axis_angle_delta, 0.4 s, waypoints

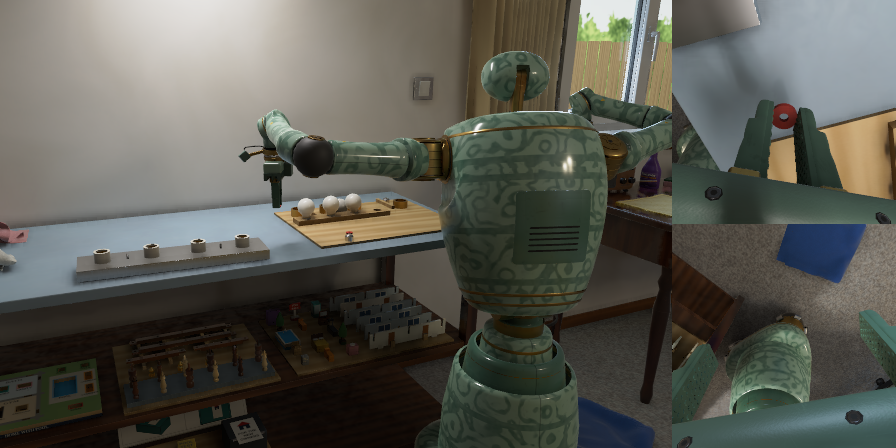R 459 -369 171, 0 1 -100, -33 -94 -1, 110. L 278 605 121, 1 -2 -100, 98 -22 1, 18. Base. Camera -1302 655 522, 95 -13 -28, -13 -99 1

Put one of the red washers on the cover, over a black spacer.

right position: 0.0 0.0 0.0; rotation: -0.93 0.38 0.00 0.1; gripper: 11.0
left position: -7.1 9.5 0.0; rotation: 0.02 0.02 1.00 28.4; gripper: 0.0
base: 0.0 0.0 0.0
